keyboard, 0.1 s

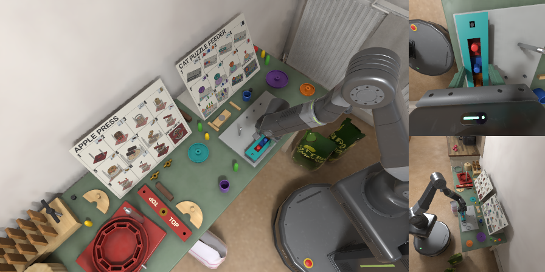R 232 1013 496, 0 100 0, -73 0 69, 53. Base. Camera 1068, -3 89 45, 100 3 0

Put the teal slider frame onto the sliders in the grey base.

> f4 w1 x10
